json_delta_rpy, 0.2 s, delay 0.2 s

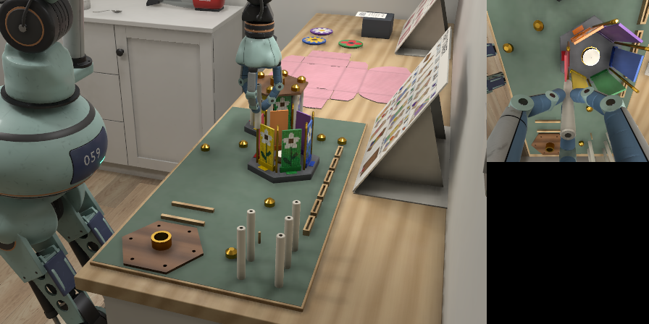R 432 92 164, 0 -1 -100, 86 -50 1, 8, tips 0 -12 146, 11 6 146, -11 6 147. Base. Camera 767 -1017 634, -28 84 -46, 95 32 0

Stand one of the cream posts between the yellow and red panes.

{"arm": {"position": {"x": 0.0, "y": -0.9, "z": -29.6}, "grip": 0.00}}
